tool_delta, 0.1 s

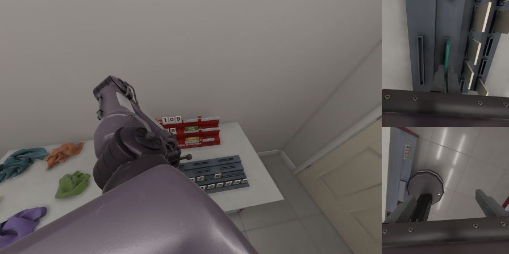R 464 396 -161, 0 100 0, 55 0 -84, 110. L -93 751 332, 0 100 0, 15 0 -99, 3. Base. Head 57 46. Camera 840, 0 73 69, 100 0 0

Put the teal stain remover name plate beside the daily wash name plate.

R500500500500500500500 L500500495500500500497 B500500500 E500500
